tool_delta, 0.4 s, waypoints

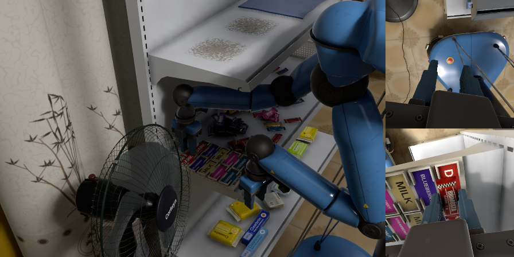R -60 901 1161, 1 100 2, -81 0 58, 27. L 140 885 884, 0 99 17, 77 -11 63, 36. Base. Camera 1669, -3 57 82, 100 5 0

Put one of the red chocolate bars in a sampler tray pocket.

R504503514499502499490 L500501500 B500500500
